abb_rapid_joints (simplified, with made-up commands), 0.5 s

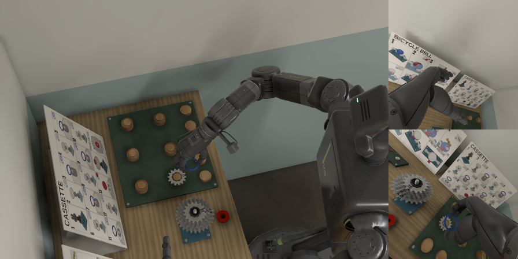R joints 40 41 -38 122 44 -87 29, 440 -170 145, 1 1 -100, 92 40 1, 41, tips 15 19 125, 24 73 125, 6 75 125, -10 41 63, -21 40 57. L joints 54 36 -5 103 60 -90 95, 554 217 415, 34 -88 -34, -80 -46 39, 96, tips 15 12 123, 21 -106 124, 4 -106 125, -13 -107 122, -28 -104 102. Torso joints 367. Base. Camera 468 662 1703, -2 -52 -85, -100 2 1
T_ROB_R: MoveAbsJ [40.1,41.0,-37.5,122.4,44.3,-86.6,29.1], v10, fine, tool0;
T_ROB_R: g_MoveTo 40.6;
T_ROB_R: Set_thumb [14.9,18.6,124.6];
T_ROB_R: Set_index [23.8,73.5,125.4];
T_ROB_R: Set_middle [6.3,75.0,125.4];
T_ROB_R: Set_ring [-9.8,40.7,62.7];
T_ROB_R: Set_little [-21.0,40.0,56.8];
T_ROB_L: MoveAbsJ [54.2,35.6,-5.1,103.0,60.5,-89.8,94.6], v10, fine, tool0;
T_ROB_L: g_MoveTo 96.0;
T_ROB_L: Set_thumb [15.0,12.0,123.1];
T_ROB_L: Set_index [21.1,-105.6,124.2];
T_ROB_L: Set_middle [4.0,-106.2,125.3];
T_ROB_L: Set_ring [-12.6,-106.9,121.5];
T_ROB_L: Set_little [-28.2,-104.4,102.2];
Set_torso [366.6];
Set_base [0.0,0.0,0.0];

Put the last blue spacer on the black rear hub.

T_ROB_R: MoveAbsJ [48.3,23.9,-47.5,117.6,39.9,-92.1,31.2], v300, fine, tool0;
T_ROB_R: g_MoveTo 25.6;
T_ROB_R: Set_thumb [15.7,21.6,124.4];
T_ROB_R: Set_index [23.6,71.9,125.3];
T_ROB_R: Set_middle [6.3,73.9,125.2];
T_ROB_R: Set_ring [-9.9,40.7,62.4];
T_ROB_R: Set_little [-20.7,40.0,56.8];
T_ROB_L: MoveAbsJ [54.3,35.6,-5.1,103.2,60.5,-89.9,94.7], v10, fine, tool0;
Set_base [-0.1,0.2,0.0];
